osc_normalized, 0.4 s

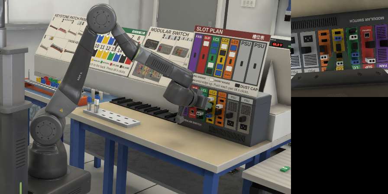R 523 -423 132, 92 -20 -34, 21 98 0, 15. Base. Camera -1108 -1046 574, 85 47 -24, 50 -86 7

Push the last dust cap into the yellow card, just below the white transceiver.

[0.056, -0.012, 0.001, 0.000, 0.000, 0.000, 0.99, 0.000, 0.000, 0.000]
